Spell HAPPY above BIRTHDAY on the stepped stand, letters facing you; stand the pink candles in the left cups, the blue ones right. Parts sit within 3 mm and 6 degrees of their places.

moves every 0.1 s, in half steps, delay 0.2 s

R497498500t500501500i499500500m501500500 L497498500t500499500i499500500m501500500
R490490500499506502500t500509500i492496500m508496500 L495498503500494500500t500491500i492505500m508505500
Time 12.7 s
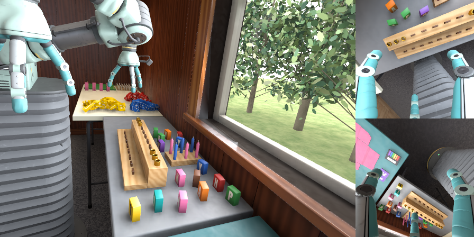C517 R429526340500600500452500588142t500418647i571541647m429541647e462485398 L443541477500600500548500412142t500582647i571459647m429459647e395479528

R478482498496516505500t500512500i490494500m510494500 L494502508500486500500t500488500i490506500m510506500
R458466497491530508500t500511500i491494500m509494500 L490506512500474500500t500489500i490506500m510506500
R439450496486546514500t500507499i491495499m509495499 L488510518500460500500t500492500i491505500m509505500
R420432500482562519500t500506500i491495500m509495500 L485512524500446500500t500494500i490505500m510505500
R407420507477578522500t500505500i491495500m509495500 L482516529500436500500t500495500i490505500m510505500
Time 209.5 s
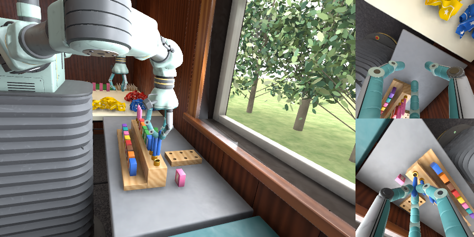C517 R487564400501600501440500580008t500488646i510506646m490507646e463494334 L412559560500600500520500598049t500533646i528483647m472483647e344506580

hold
hold
hold
R497508497498500499500
R497516497498500496500
R497524497
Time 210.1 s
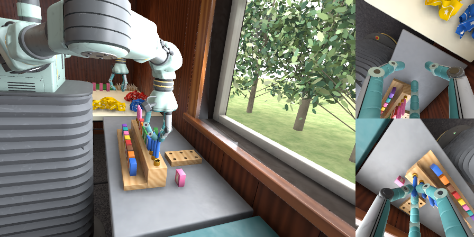C517 R487565399500600500441500581008t500488646i510506646m489506646e463495333 L412559560500600500520500598049t500533646i528483647m472483647e344506580

R497528497
R497528497
R498524499
hold
R498506499
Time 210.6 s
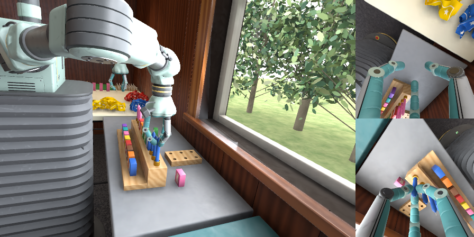C517 R487570399502600500441502580008t500488646i510506646m489506646e464497334 L412559560500600500520500598049t500533646i528483647m472483647e344506580

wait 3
Rt500504498i494497497m505497497
Rt500499500i499500500m501500500
Rt500499500i501501500m499501500
Rt500498500i502501500m498501500
Rt500497500i503502500m497502500
Rt500494500i506503500m494503500
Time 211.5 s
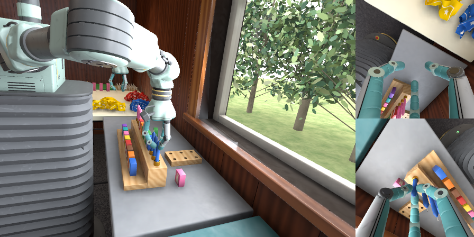C517 R487572399502600500441501581012t500486646i512507647m488507646e464498334 L412559560500600500520500598049t500533646i528483647m472483647e344506580

Ri505503500m496502500
hold
Ri502501500m499501500
hold
hold
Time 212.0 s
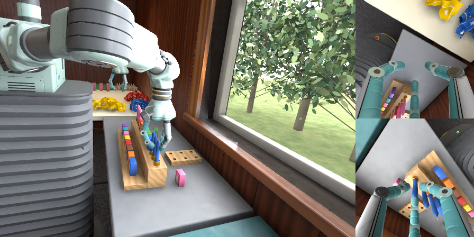C517 R487572399502600500441501581024t500480646i517510647m483510646e464498334 L412559560500600500520500598049t500533646i528483647m472483647e344506580

hold
hold
hold
R498480499
R497460497
R497438497500498500500
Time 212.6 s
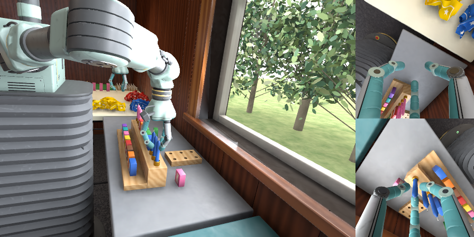C517 R487572399502600500441501580024t500480646i518510647m483510646e464498334 L412559560500600500520500598049t500533646i528483647m472483647e344506580

R491428492500492500500
R472430477502480501500
R452440461500470503500e460480457
R441468452500468503500e455492451
R444494454500472503500
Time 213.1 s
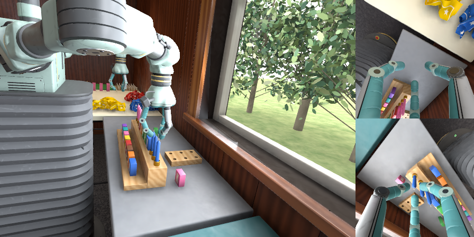C517 R485560397502600500436501577024t500480646i518510647m483510646e462494332 L412559560500600500520500598049t500533646i528483647m472483647e344506580

R461508468
hold
hold
hold
hold
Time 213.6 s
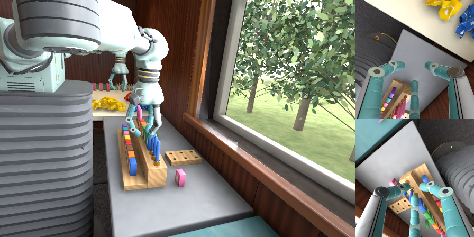C517 R477559390500600501425500567024t500480646i518510647m483510646e454494324 L412559560500600500520500598049t500533646i528483647m472483647e344506580

hold
hold
hold
hold
hold
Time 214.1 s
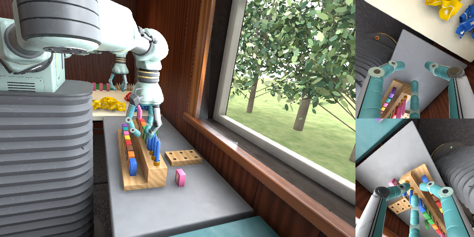C517 R477559390500600500425500567024t500480646i518510647m483510646e454494324 L412559560500600500520500598049t500533646i528483647m472483647e344506580

hold
hold
hold
hold
hold
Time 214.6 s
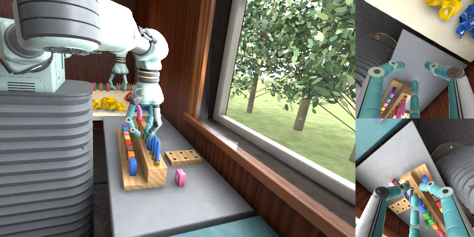C517 R477559390500600500425500567024t500480646i518510647m483510646e454494324 L412559560500600500520500598049t500533646i528483647m472483647e344506580

done
